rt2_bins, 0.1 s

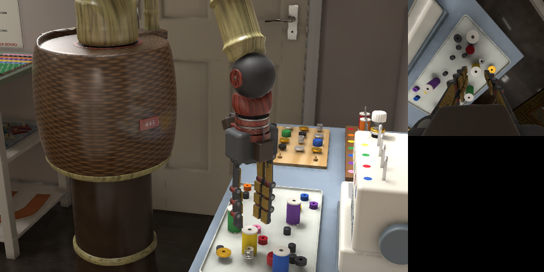R 634 -79 94, 1 0 -100, -19 -98 0, 44. Base. Camera 1300 -800 608, -70 63 -34, 67 74 -1

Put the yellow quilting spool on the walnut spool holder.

0 128 128 125 128 128 128 170 128 128 128
